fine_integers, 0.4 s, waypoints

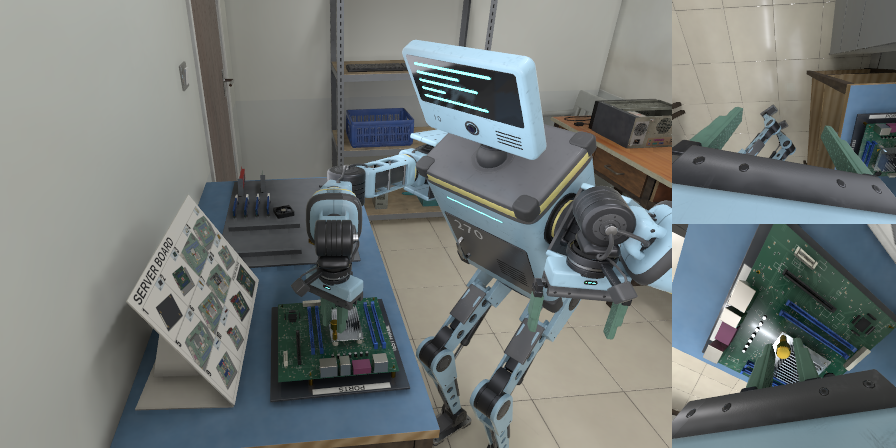R 609 17 95, 0 0 -100, 32 -95 0, 27. L 380 379 225, -1 0 -100, 71 -71 -1, 110. Base. Camera 1043 647 751, -50 -72 -48, -82 58 -1
60879,1666,9485,30975,5023,57,2651,38037,37914,22499,-28957,-11981,119,11000,0,0,0

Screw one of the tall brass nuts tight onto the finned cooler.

60881,1665,9473,25752,17981,69,2651,38037,37906,22502,-28956,-11982,119,11000,1,14,1
